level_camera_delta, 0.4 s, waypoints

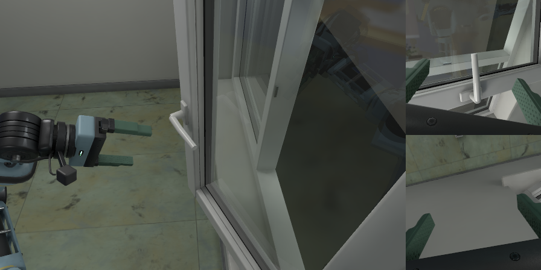R -20 388 -127, 0 100 0, -8 0 100, 110. L -144 472 402, 86 44 26, -47 88 7, 110. Camera 1856, -1 74 68, 100 1 0

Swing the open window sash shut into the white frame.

R500500500 L511508511497498498460
